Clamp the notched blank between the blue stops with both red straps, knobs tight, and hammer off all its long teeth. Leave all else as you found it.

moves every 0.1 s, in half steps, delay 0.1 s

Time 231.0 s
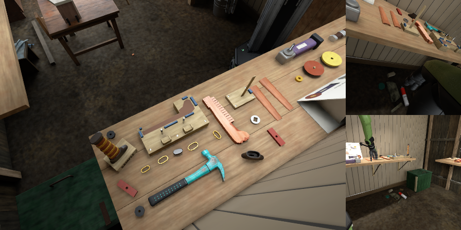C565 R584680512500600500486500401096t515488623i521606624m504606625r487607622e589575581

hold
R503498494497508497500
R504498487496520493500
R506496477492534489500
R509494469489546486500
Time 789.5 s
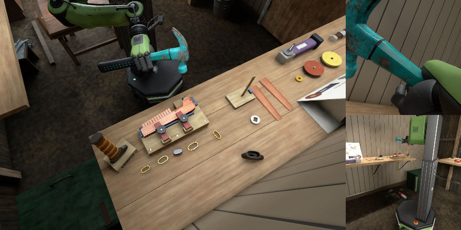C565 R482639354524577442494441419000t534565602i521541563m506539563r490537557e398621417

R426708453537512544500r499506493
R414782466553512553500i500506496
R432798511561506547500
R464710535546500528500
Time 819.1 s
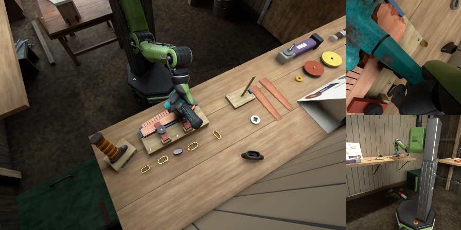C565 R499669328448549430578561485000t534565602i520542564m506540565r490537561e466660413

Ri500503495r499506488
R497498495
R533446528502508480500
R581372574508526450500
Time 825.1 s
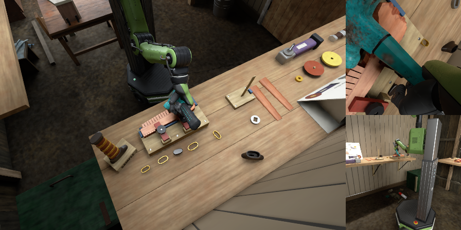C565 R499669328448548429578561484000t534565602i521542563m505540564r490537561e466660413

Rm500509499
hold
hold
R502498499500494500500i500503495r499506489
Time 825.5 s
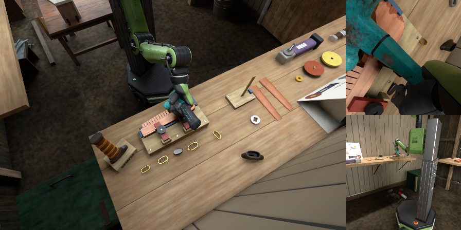C565 R498669328448549431578560483000t534565602i520542563m505540564r490537561e466660413

R544474528510500488500
R591442560522504475500
R619410591528508469500e592442514
R623396607531508472500e594424519
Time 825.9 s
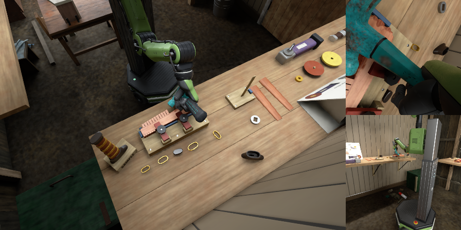C565 R509663335452561437584552486000t534565602i521542563m505540563r490537558e477655414

R615382613533506474500e591410524
R600388608531506478500e583412529
R564422573523504486500e552434522
R528464531m500510500e520466510
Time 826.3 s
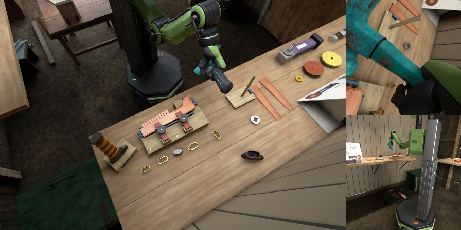C565 R531643357461579452591540491000t534565602i521542563m505540563r490537558e493641418

Re503488505
Re499488504
Re500488506
R499508496501498502500r499506493e491500502
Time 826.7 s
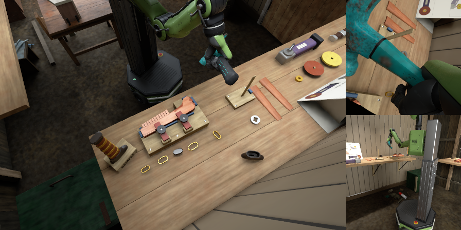C565 R531642358461580454591540491000t534565602i521541563m506540563r490537558e493641418

R441594433487490521500e443556489
R370678362472480540500e384604483
R313676326455478547500i500504496e341612480
R291616326439478545500
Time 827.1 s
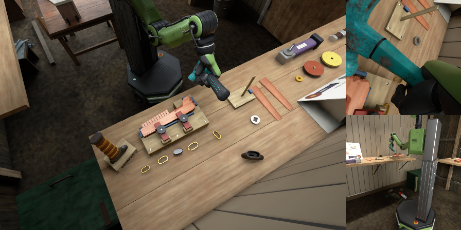C565 R513665340451563440583556492000t534565602i521542563m506540563r490537558e473658414

R381534409462484524500
R500492506502500499500r500506487
Rr500506490
R493502489
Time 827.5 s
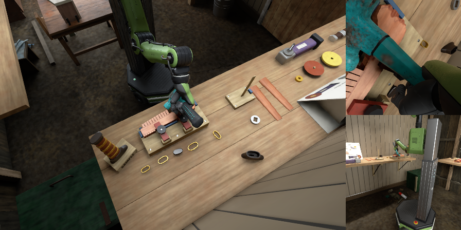C565 R499670328448549430578560483000t534565602i521542563m506540564r490538561e466661413

R497502495
Rm499509499
hold
R539482524513492498500
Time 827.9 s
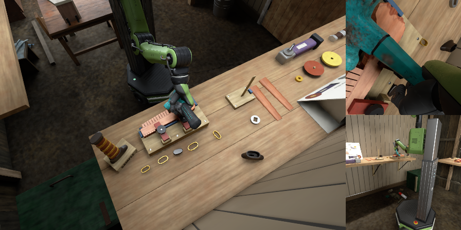C565 R499670328448550431579560483000t534565602i521542563m506540564r490537561e466661413

R609450576536488492500i499503495r499506489
R663408627550482487500
R676370662553478490500
R630384634541482495500i500503495
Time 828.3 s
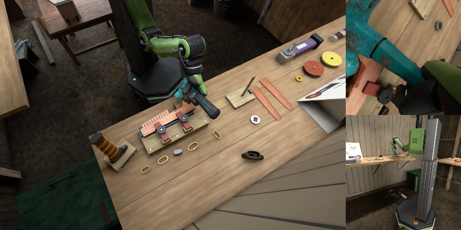C565 R521660345455568441582557504000t534565602i520542563m505540563r490537559e488646417

R561434568
R516482515
R505496497
R461544455492510500500
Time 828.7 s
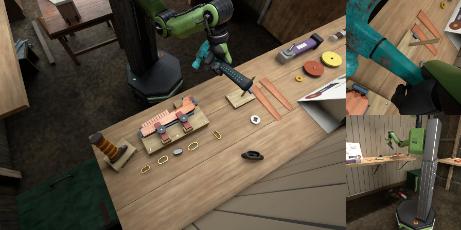C565 R532649358459575447582555516000t534565602i521542563m505540563r490537558e494639419

R386620385470524502500
R314644331450524508500
R281592317432506518500r500506492
R304528351432492524500
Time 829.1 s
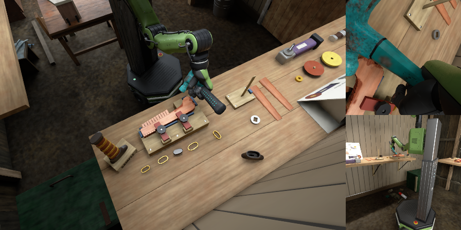C565 R505671332449557436580560489000t534565602i521542563m505540563r490537558e467660413

R457494475485494508500m500510499
R497500491496498499500 B500500499
R490502491
R492500493
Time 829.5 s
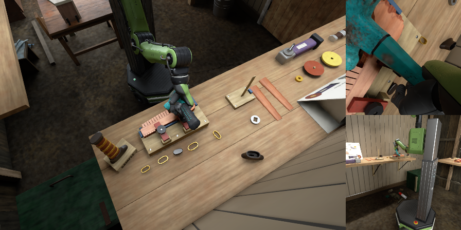C565 R498669327446551433579558481000t534565602i521542563m505540564r490537561e466660412

hold
Rr499506489
R511494505502494499500
R558470538512498487500m500509498
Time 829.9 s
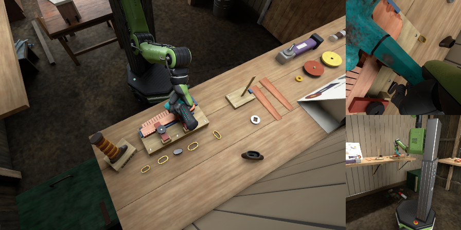C565 R498669327446551433579558481000t534565602i521542563m505540564r490537561e466660413

R606440573521500477500
R628412602529502473500
R629398615530500475500
R617390620532500476500m499510500
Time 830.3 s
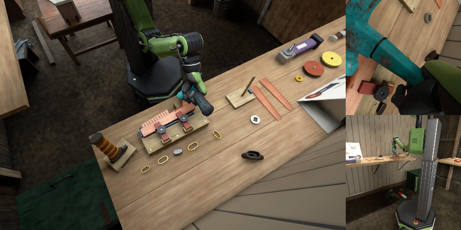C565 R514661339453565440586550486000t534565602i521542563m506539563r490537558e478654415

R597400608528500481500
R557434567520500489500i499503496
R526472526r499506492
hold
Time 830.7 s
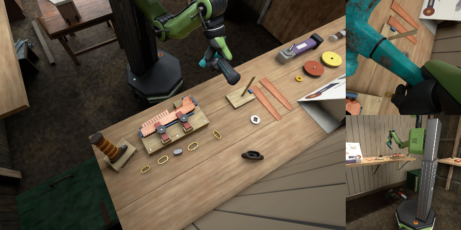C565 R533644360461578451591541493000t534565602i521541563m505539563r490537558e493643419

R485522479499498502500r499506493
R420604412483490522500
R347668348465482540500
R299652319448478547500i500504496
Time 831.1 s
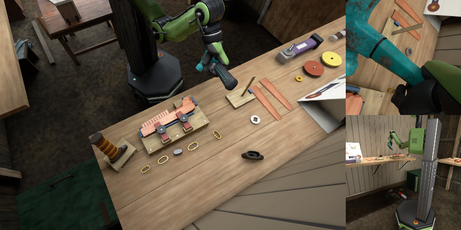C565 R522657348455569443586550493000t534565602i520541563m505539563r490537558e480655416

R290596329439478544500m500510501r499507493
R411520434472488519500
R504494501501498498500r499506487 B500500500
R493500489
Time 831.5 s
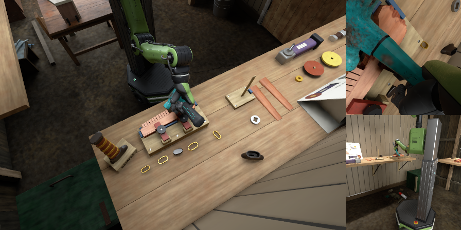C565 R500669329449547428578561485000t534565602i520542564m505540565r490538561e466661413

R492500491498496499500i500503495m500509498e491506502
Re491502503
R499500496r500506489
R503500497500494500500
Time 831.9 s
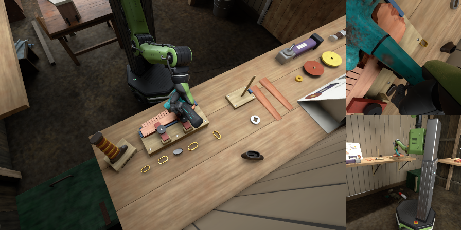C565 R499669328449548429578560484000t534565602i520542563m505540564r490537561e466662413

R553472532515494492500
R617434583534494483500
R659388631546492480500i500503495
R659364653547490483500
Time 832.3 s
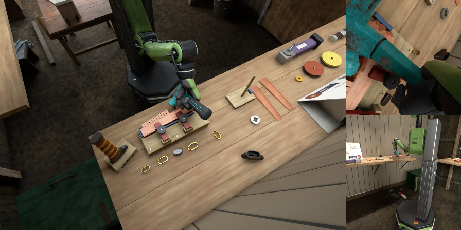C565 R509665335452558434582557491000t534565602i521542563m506540563r490537558e475657414

R608392615534492489500
R547446552
hold
R502502494
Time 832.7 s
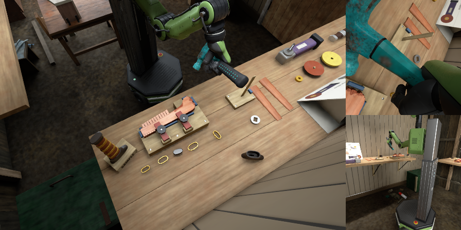C565 R531647357460574446586551507000t534565602i521542563m506540563r490537558e493642418

R448568443488506505500
R371650374468510516500
R307648328446502526500
R283574325431488534500r499506493
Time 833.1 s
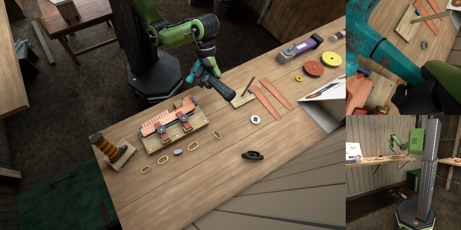C565 R519662345454565440583556497000t534565602i521542563m506540563r490537558e482653416

R334506377441482530500
R502492509502500499500r499505487 B500500500
R495502490r499506490
R492502491
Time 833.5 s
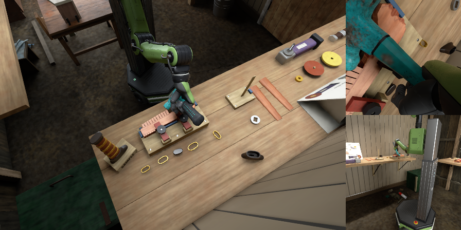C565 R499669328448547429578560483000t534565602i521542563m506540564r490537561e466662413

R495500496
Ri499502495
Rm499509498
R538474528508504486500r499506489
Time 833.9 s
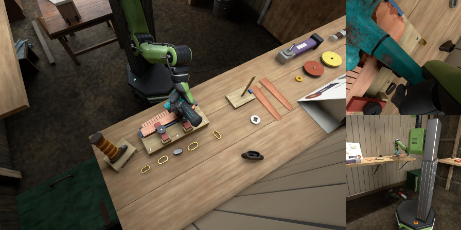C565 R499669328448548429578560483000t534565602i521542563m506540564r490537561e466662413

R602430583525520459500
R650382633536530442500
R660354664544534442500
R617378633535524458500
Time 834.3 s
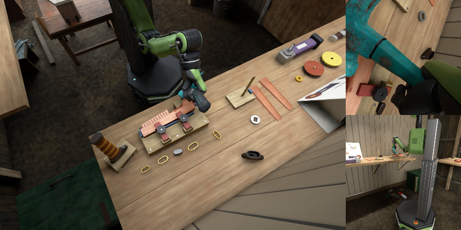C565 R515658342453568443588543479000t534565602i520541563m505539563r490537558e478655415

R557434567521512479500
R516482515m500510500
R504496499i500504495r500506493
R462550453490486518500
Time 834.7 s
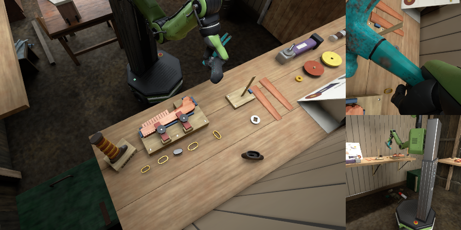C565 R530644359461583459592530474000t534565602i520541563m505539563r490537558e491646418

R392632378471462548500
R323670324456452570500i500504496
R284642314446454574500
R330576370455466553500r499507493
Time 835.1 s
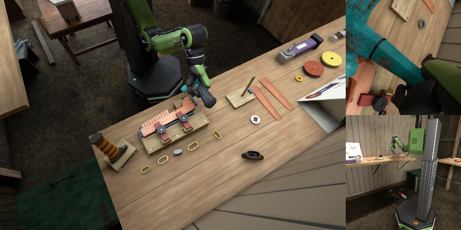C565 R503669332449553432580558484000t534565602i520541563m505539563r490537558e464663414

R486502498498494508500m500510499r499505489e487508500
R645434600535518454500r499506492
R653410631551532455500
R558408605546532480500
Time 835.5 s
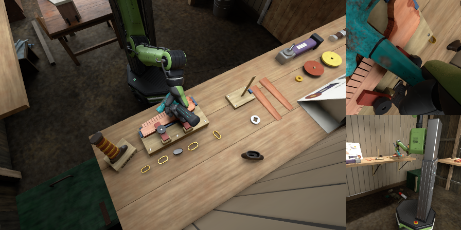C565 R505668334450556434582556485000t534565602i520541563m506540563r490537559e473659414

R490440560531522495500i500504496
R483472520
R501494502509502498500
hold
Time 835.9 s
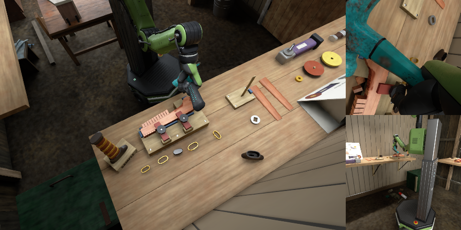C565 R505659345445567451582555484000t534565602i521542563m506540563r490537559e476654413

R508490507
hold
R499494489506508493500
R501498475509518490500
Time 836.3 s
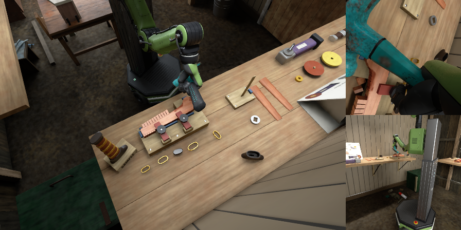C565 R506659346444567451581556484000t534565602i521542563m506540563r490537559e476654413

R498500464510528486500
R490502455514538481500i500505495
R485504452515544479500
R484504456515544479500
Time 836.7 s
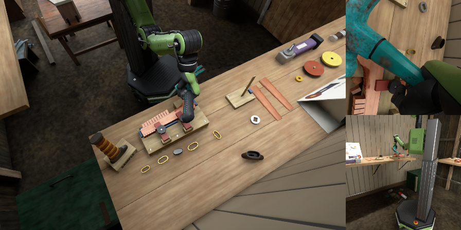C565 R503661338441575470580550468000t534565602i521542563m506540563r490537559e476643409

R489504467513536483500m499510500
R494502479510526486500
R499498489507514492500
R502494494504506495500
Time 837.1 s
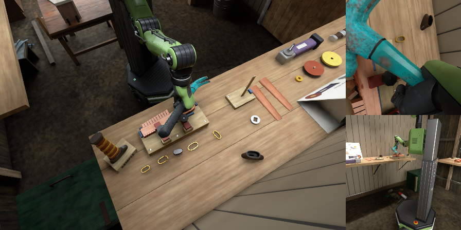C565 R499664333444582489575545453000t534565602i521542563m505540563r490537559e475635407

hold
R504490499501500496500
hold
R508490500
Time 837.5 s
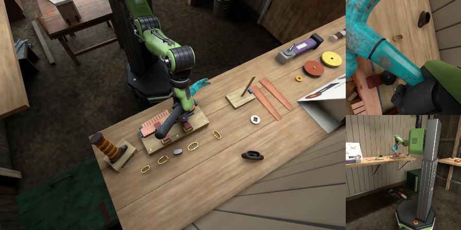C565 R499664332444583490575545452000t534565602i521542563m505540563r490537559e475635407

R533470514493492494500
R564444532486484492500
R581428549483478489500
R581426558483478487500
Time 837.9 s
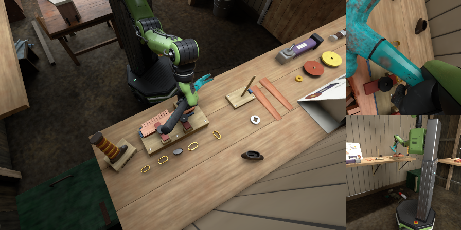C565 R507658336447583480580539454000t534565602i521542563m505540563r490537559e479640409

R572428566483480487500r500506492
R567430570485480487500
R561436581485480487500
R553442587486480485500
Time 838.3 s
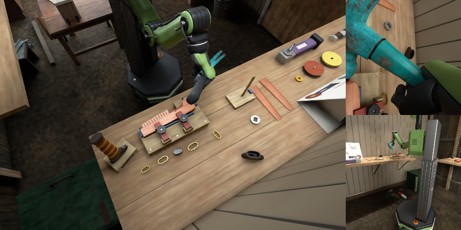C565 R519646347457582463588529461000t534565602i521542563m505540563r490537559e484645413

R537460563493486489500
R519480529
hold
R503502497502498499500
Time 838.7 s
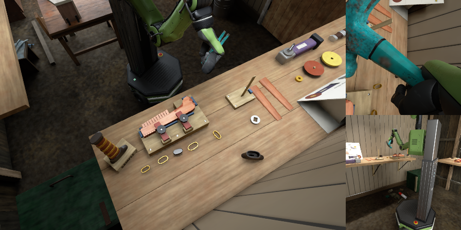C565 R526638358466581452593521469000t534565602i521542563m505540563r490537559e488649416

R463578441491482529500m500511501e455536497
R406676369477460564500r499506492e400576493
R337700326463454583500
R295654321451458579500
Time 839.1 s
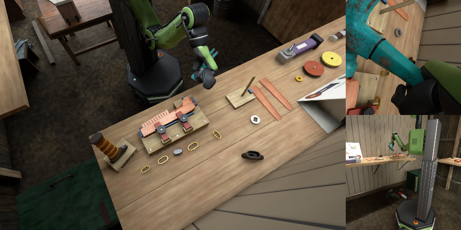C565 R513661340453561436587545480000t534565602i521542563m506540564r490537559e470662415

R362566396465474548500m500510500
R500492506501498498500r499504488
Rr499506490
R494504492
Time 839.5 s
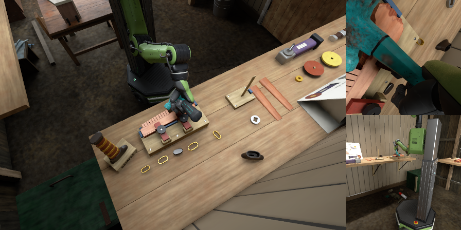C565 R499668329449546427580556480000t534565602i521542563m506540565r490538561e463664414

hold
Rm499509498
R497502495
R535460523510502486500r499506489
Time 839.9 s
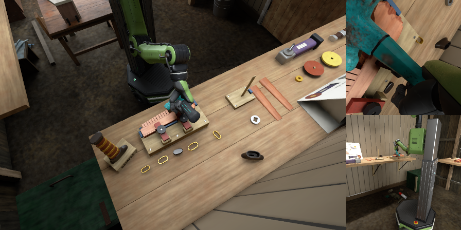C565 R499668329449546427580556479000t534565602i521542563m505540564r490538561e463664414

R587400566525512466500
R622342608533516453500
R625318633537516455500i500504496r499506491
R586358605529510467500
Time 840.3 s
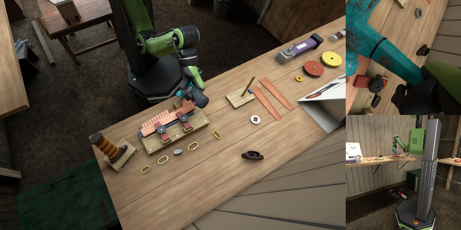C565 R516649344456567441589540478000t534565602i521542563m505540563r490537558e483649414

R539430551518504482500
R510486509
R503502497505500497500
R482586461496486520500
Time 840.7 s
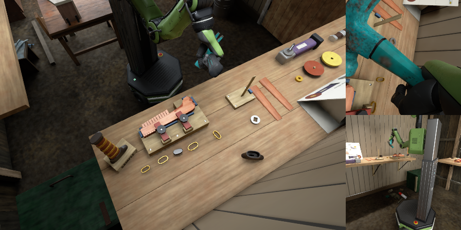C565 R523636354461576448592532478000t534565602i521542563m505540563r490537558e487643415

R445702411486466548500
R380720364467460561500r500506492
R320638341445466557500
R330544370444474542500e349550488
